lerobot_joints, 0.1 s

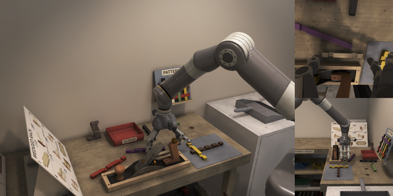R joints -16 48 -17 89 1 54 90, 668 35 55, -1 -2 -100, -36 -93 2, 144, tips 0 -83 177, 30 125 157, 0 84 179, -30 122 159. Torso joints 819. Base. Camera -20 894 793, 62 -67 -41, -73 -68 1
{"j1.pos": -15.6, "j2.pos": 47.5, "j3.pos": -16.8, "j4.pos": 89.0, "j5.pos": 1.1, "j6.pos": 54.2, "j7.pos": 89.9, "grip.pos": 95, "thumb_x.pos": 0.0, "thumb_y.pos": -83.3, "thumb_z.pos": 176.7, "index_x.pos": 30.3, "index_y.pos": 124.8, "index_z.pos": 156.9, "middle_x.pos": 0.0, "middle_y.pos": 84.4, "middle_z.pos": 178.7, "ring_x.pos": -30.3, "ring_y.pos": 122.4, "ring_z.pos": 159.1, "t1.pos": 818.6, "forward.pos": 0.0, "left.pos": 0.0, "turn_left.pos": 0.0}

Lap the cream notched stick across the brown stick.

{"j1.pos": -15.4, "j2.pos": 47.6, "j3.pos": -16.4, "j4.pos": 89.1, "j5.pos": 1.7, "j6.pos": 53.6, "j7.pos": 89.8, "grip.pos": 100, "thumb_x.pos": 0.0, "thumb_y.pos": -89.9, "thumb_z.pos": 177.1, "index_x.pos": 30.3, "index_y.pos": 124.2, "index_z.pos": 156.7, "middle_x.pos": 0.0, "middle_y.pos": 89.5, "middle_z.pos": 178.7, "ring_x.pos": -30.3, "ring_y.pos": 125.1, "ring_z.pos": 156.5, "t1.pos": 818.6, "forward.pos": 0.0, "left.pos": 0.0, "turn_left.pos": 0.0}
